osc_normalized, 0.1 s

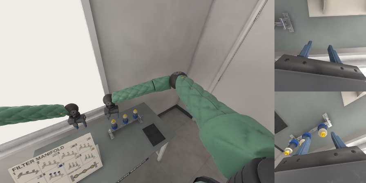R 702 43 1054, 1 0 -100, 0 100 0, 70. L 713 310 1012, 0 0 -100, 0 100 0, 54. Base. Camera 153 -19 1709, 78 -22 -59, -27 -96 1

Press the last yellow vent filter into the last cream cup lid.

[-0.079, -0.027, 0.064, 0.000, 0.000, 0.000, -0.28, -0.003, -0.001, 0.003, 0.000, 0.000, 0.000, 0.02, 0.000, 0.000, 0.000]
